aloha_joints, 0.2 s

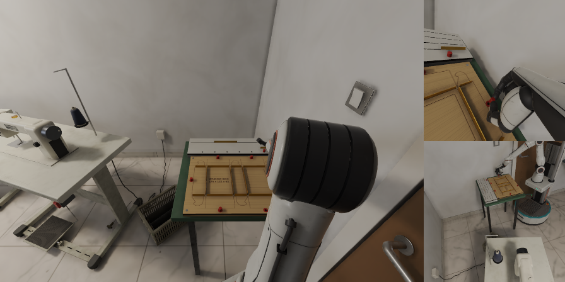R joints 43 8 121 -58 36 70, 416 -422 839, 1 0 -100, 12 -99 0, 0, tips 25 52 154, 27 80 156, 9 64 89, -14 61 79, -31 60 72. Torso joints 390. Base. Head -23 36. Camera 21 121 1473, 75 -32 -59, -39 -92 0
[0.744, 0.131, 2.113, -1.017, 0.620, 1.219, 0.00, 0.025, 0.052, 0.154, 0.027, 0.080, 0.156, 0.009, 0.064, 0.089, -0.014, 0.061, 0.079, -0.031, 0.060, 0.072, 0.390, 0.000, 0.000, 0.000, -0.400, 0.627]

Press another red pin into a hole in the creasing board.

[0.745, 0.134, 2.115, -1.022, 0.617, 1.226, 0.00, 0.029, 0.074, 0.142, 0.030, 0.061, 0.144, 0.009, 0.064, 0.089, -0.015, 0.061, 0.080, -0.030, 0.060, 0.072, 0.390, 0.000, 0.000, 0.000, -0.400, 0.627]
